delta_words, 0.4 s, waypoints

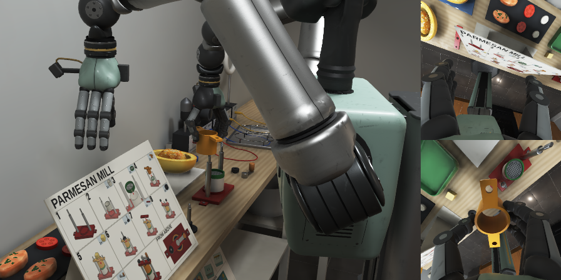R 12 470 1519, 0 100 0, 87 0 49, 54, tips 0 -34 144, 23 30 146, 0 38 147, -23 29 146. L -198 321 1043, 0 100 0, 7 0 100, 126, tips 0 76 145, 23 -74 147, 0 -74 147, -23 -74 147. Base. Camera 697, 1 30 95, 100 -5 0

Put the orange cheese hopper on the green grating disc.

R right 48 up 3 away 60 cw 33 close 14t500517496i500493499m500484498r500493499 L away 1 tipaway 0 B500500500
